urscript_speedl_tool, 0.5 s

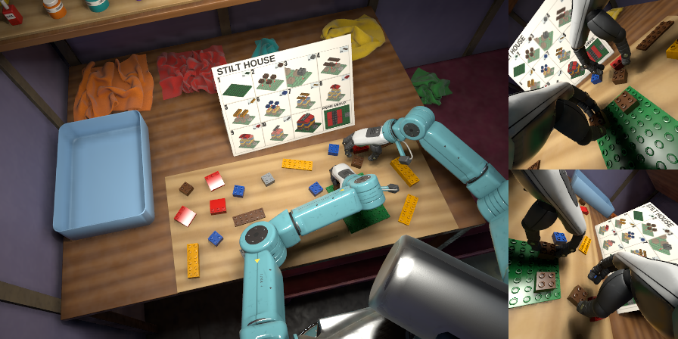R 257 1003 563, 0 100 0, -93 0 36, 47, tips 15 15 124, 24 77 125, 6 77 125. L 191 1026 465, 0 100 -1, 37 -1 -93, 25, tips 15 -26 124, 24 -66 125, 7 -67 125. Base. Camera 1851, -6 89 46, 100 7 0

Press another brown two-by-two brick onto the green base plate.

speedl(in_tool([-0.002, 0.001, 0.064, 0.00, 0.00, 0.06]), a=5) # right
rq_move(139) # right
set_thumb([0.000, 0.008, 0.000]) # right
set_index([0.000, -0.006, 0.000]) # right
set_middle([0.000, -0.004, 0.000]) # right
speedl(in_tool([-0.002, 0.000, 0.010, 0.02, 0.01, -0.03]), a=5) # left
rq_move(228) # left
set_thumb([0.000, 0.000, 0.000]) # left
set_index([0.000, 0.000, 0.000]) # left
set_middle([0.000, 0.000, 0.000]) # left
set_base([0.000, 0.000, 0.000])
